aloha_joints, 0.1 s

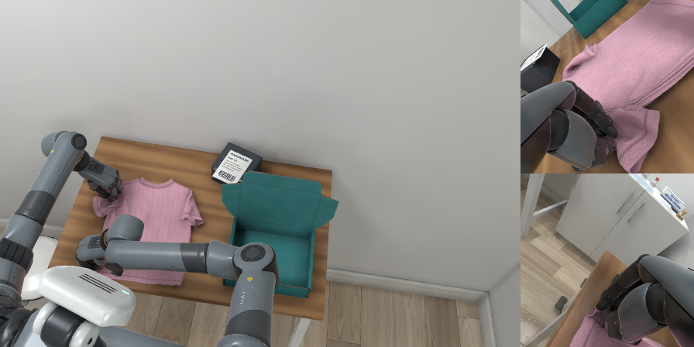R joints 73 13 -91 91 73 -37 -2, 389 240 16, 0 0 -100, -13 99 0, 0, tips 17 45 121, 24 57 124, 6 57 124, -13 53 121. L joints 35 33 -7 65 71 -91 -77, 609 307 17, 0 0 -100, -13 99 0, 0, tips 16 -47 120, 24 -57 124, 6 -53 122, -13 -53 121. Torso joints 635. Base. Camera -121 -246 1323, 58 9 -81, 25 -97 8
[0.606, 0.579, -0.120, 1.128, 1.242, -1.593, -1.350, 0.00, 0.016, -0.047, 0.120, 0.024, -0.057, 0.124, 0.006, -0.053, 0.122, -0.013, -0.053, 0.121, 1.272, 0.221, -1.585, 1.589, 1.266, -0.639, -0.041, 0.00, 0.017, 0.045, 0.121, 0.024, 0.057, 0.124, 0.006, 0.057, 0.124, -0.013, 0.053, 0.121, 0.635, 0.000, 0.000, 0.000]

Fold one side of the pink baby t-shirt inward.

[0.608, 0.582, -0.122, 1.144, 1.238, -1.602, -1.332, 0.00, 0.020, -0.062, 0.112, 0.024, -0.044, 0.119, 0.006, -0.050, 0.121, -0.013, -0.052, 0.121, 1.259, 0.244, -1.580, 1.612, 1.258, -0.617, -0.046, 0.00, 0.020, 0.063, 0.112, 0.023, 0.042, 0.118, 0.006, 0.050, 0.121, -0.013, 0.052, 0.121, 0.635, 0.000, 0.000, 0.000]
